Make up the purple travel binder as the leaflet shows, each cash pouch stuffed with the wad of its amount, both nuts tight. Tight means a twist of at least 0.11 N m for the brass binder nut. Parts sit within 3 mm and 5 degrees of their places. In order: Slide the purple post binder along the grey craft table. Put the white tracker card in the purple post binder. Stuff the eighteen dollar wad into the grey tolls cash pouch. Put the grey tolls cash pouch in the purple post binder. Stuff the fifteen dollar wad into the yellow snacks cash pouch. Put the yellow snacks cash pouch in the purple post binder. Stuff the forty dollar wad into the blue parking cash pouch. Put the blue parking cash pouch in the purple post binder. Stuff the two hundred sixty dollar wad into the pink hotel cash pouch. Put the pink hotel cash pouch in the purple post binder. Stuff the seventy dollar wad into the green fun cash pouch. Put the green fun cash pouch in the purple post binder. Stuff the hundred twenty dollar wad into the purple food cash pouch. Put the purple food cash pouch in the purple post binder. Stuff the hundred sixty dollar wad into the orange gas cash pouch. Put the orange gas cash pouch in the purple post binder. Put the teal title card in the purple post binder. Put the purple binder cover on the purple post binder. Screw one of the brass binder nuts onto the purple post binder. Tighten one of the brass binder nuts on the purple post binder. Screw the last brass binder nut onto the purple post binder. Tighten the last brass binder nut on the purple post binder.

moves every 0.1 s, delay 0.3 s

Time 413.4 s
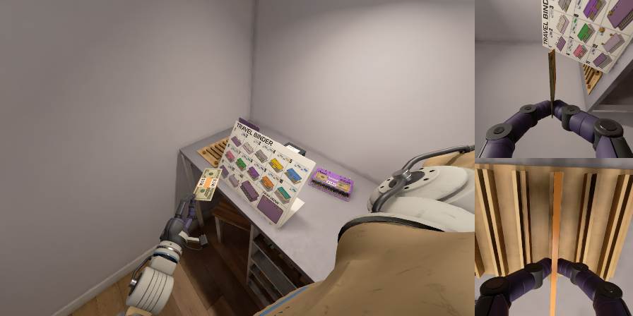C539 R625639318490599511425500434000t500493645i500507646e614515303 L464608338516503599508600495000t500504645i500493646e419598224 E460539

R499453498
R497454499499500501500
R483463503495500503500
R466475507490501505500
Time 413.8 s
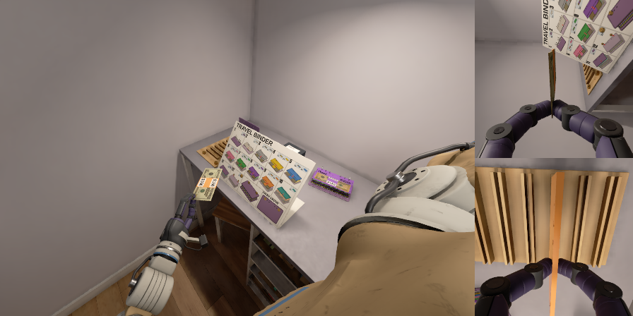C539 R625624317490599511425500434000t500493645i500507646e609502299 L464608338516503599508600495000t500504645i500493646e419598224 E460539

R449489511487503508500
R438498513485504511500
R434504514484505512500
R434508514485505513500
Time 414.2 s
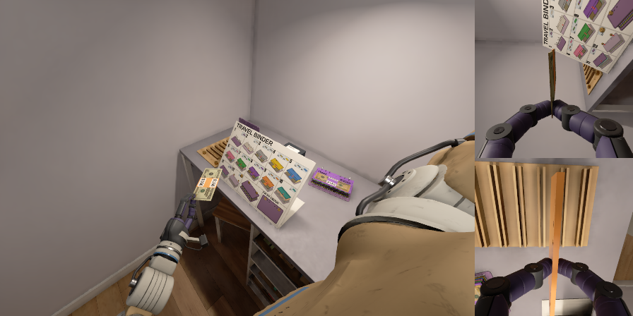C539 R612613320484599500424488436000t500493645i500507646e600493303 L464608338516503599508600495000t500504645i500493646e420598224 E460539

R435511515486506514500
R436513516487506515500
R438514516488507516500
R437516517489508517500
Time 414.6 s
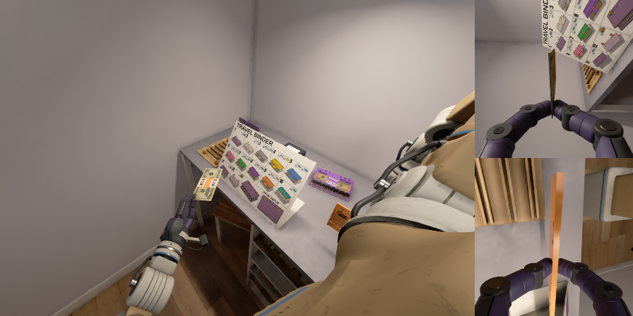C539 R584617326467592480424461448000t500493645i500507646e599499313 L464608338516503599508600495000t500504645i500493646e420598224 E460539

R437517517490510519500
R437517517491512520500
R437514518492515523500
R438511519493518524500
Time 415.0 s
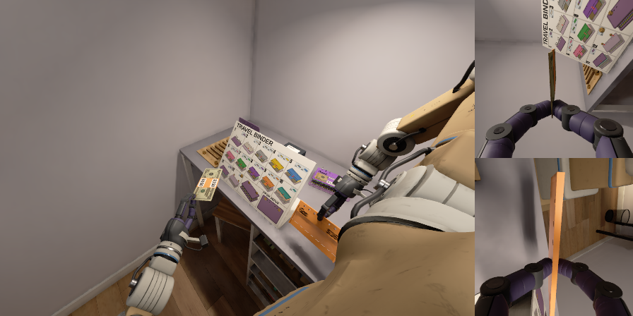C539 R558623333443577470432436465000t500493645i500507646e604518321 L464608337516504599508600495000t500504645i500493646e420598224 E460539

R443503518494521525500
R448494516495524526500
R455482512496526525500
R464472509497527523500
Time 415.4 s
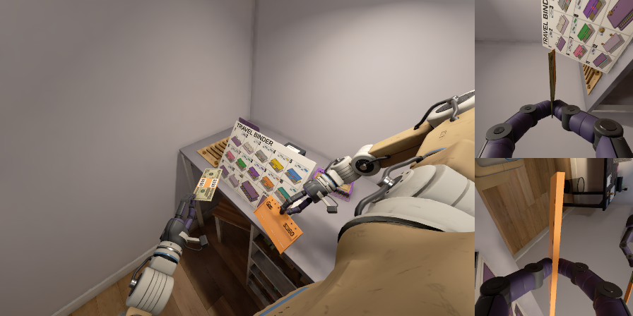C539 R531627341416550479451413488000t500493645i500507646e605540326 L464608337516504599508600495000t500504645i500493646e420598223 E460539

R471464507498528522500
R478462505499526519500
R486469503500520513500
R493480501500513507500
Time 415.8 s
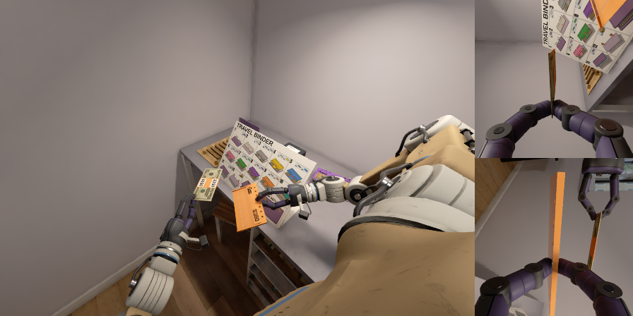C539 R514617347402519510482402506000t500493645i500507646e603551326 L464608337516503599508600495000t500504645i500493646e420598224 E460539

R497489500500507504500
hold
hold
hold
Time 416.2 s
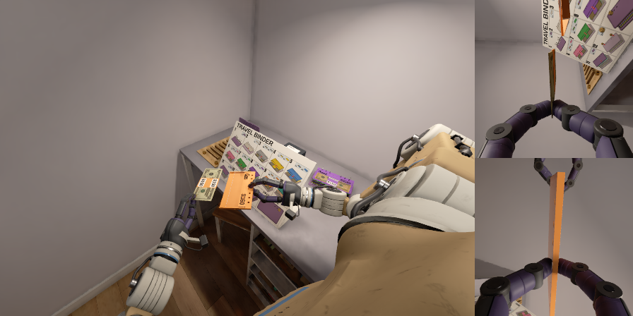C539 R510607349405507530496401510000t500493645i500507646e603554326 L464608338516503599508600495000t500504645i500493646e420598224 E460539

R496498500502499502500
R491498501502499504500
R487499502502499504500 Li500543465
R485498502502499503500
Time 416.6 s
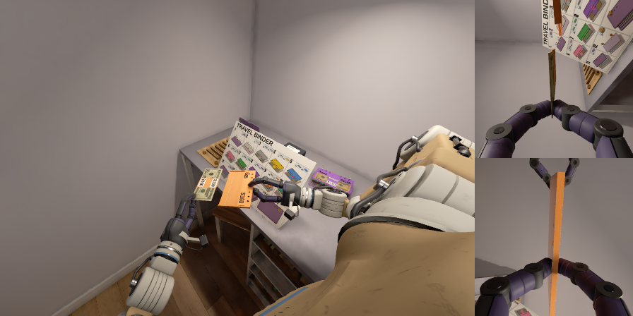C539 R510607349405505530498400508000t500493645i500507646e603555326 L464608338516503599508600495000t500504645i500493646e420598224 E460539

R486497501t500528482i500457465
R489496500
R491495500500500500500
R491495500
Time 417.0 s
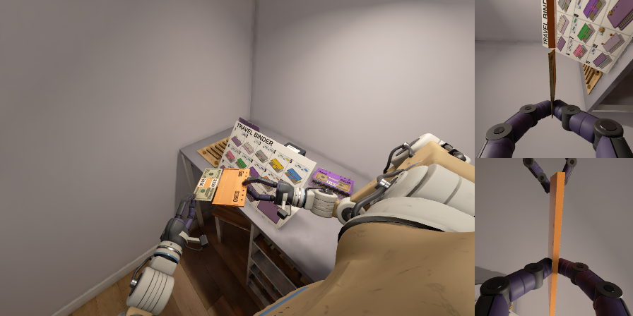C539 R504607351404500529502400506000t500493645i500507646e601561326 L464608338516503599508600495000t500504645i500493646e420598224 E460539

R491497500
R489498500
R487499500
R485500500
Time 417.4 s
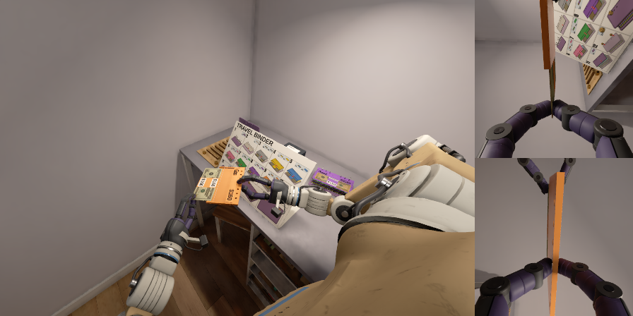C539 R500606352404500529502400506000t500493645i500507646e600561327 L464608338516503599508600495000t500504645i500493646e420598224 E460539

R486501500
R487500500
R493499500
R497499499
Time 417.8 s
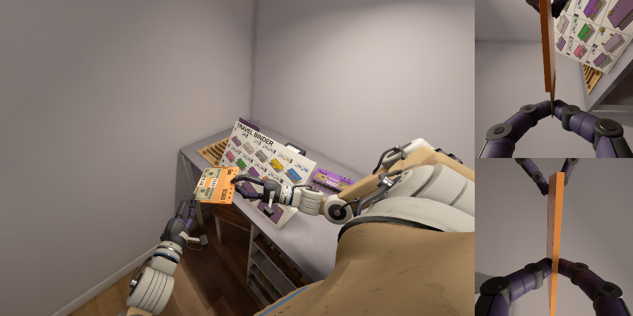C539 R495607352404500529502400506000t500493645i500507646e597565327 L465608338516503599508600495000t500504645i500493646e420598224 E460539

hold
R500498498
hold
hold
